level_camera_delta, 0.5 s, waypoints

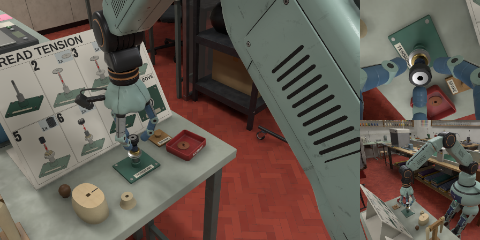R -115 435 549, 0 100 1, 24 -1 97, 35, tips 0 -25 147, 22 13 147, -22 13 147. Base. Camera 527, -1 58 82, 100 1 0

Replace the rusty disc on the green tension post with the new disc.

R500500501500374499501t500500500i499500500m500500500 B500500500
